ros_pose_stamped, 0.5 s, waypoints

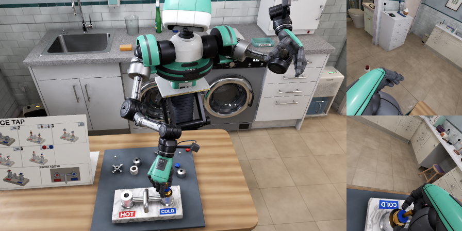R 652 -283 109, 4 6 -100, 75 -66 -1, 21, tips 15 21 124, 16 70 125, 7 43 70, -10 40 60, -21 40 55. L 525 191 481, 43 -65 -63, -72 -66 19, 96, tips 15 12 123, 21 -106 124, 4 -106 125, -13 -107 122, -28 -104 102. Base. Camera 1210 -414 923, -75 22 -63, 28 96 -1
right_pose: {position: {x: 0.6523, y: -0.2827, z: 0.1087}, orientation: {x: -0.910, y: -0.412, z: -0.031, w: 0.017}}
right_gripper: {position: 0.0212}
right_thumb: {thumb_x: 0.0148, thumb_y: 0.0207, thumb_z: 0.1242}
right_index: {index_x: 0.0157, index_y: 0.0705, index_z: 0.1250}
right_middle: {middle_x: 0.0067, middle_y: 0.0432, middle_z: 0.0695}
right_ring: {ring_x: -0.0100, ring_y: 0.0405, ring_z: 0.0604}
right_little: {little_x: -0.0212, little_y: 0.0395, little_z: 0.0553}
left_pose: {position: {x: 0.5250, y: 0.1913, z: 0.4806}, orientation: {x: 0.842, y: -0.325, z: 0.352, w: 0.249}}
left_gripper: {position: 0.0960}
left_thumb: {thumb_x: 0.0150, thumb_y: 0.0120, thumb_z: 0.1231}
left_index: {index_x: 0.0211, index_y: -0.1056, index_z: 0.1242}
left_middle: {middle_x: 0.0040, middle_y: -0.1062, middle_z: 0.1253}
left_ring: {ring_x: -0.0126, ring_y: -0.1069, ring_z: 0.1215}
left_little: {little_x: -0.0281, little_y: -0.1044, little_z: 0.1022}
base: {forward: 0.0000, left: 0.0000, turn_left: 0.000}

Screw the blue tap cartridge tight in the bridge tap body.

right_pose: {position: {x: 0.6542, y: -0.2813, z: 0.1119}, orientation: {x: -0.587, y: -0.809, z: -0.021, w: 0.038}}
right_gripper: {position: 0.0195}
right_thumb: {thumb_x: 0.0153, thumb_y: 0.0227, thumb_z: 0.1242}
right_index: {index_x: 0.0148, index_y: 0.0703, index_z: 0.1251}
right_middle: {middle_x: 0.0058, middle_y: 0.0436, middle_z: 0.0739}
right_ring: {ring_x: -0.0100, ring_y: 0.0404, ring_z: 0.0653}
right_little: {little_x: -0.0212, little_y: 0.0391, little_z: 0.0586}
left_pose: {position: {x: 0.5253, y: 0.1915, z: 0.4803}, orientation: {x: 0.842, y: -0.324, z: 0.352, w: 0.249}}
base: {forward: -0.0001, left: 0.0000, turn_left: 0.000}
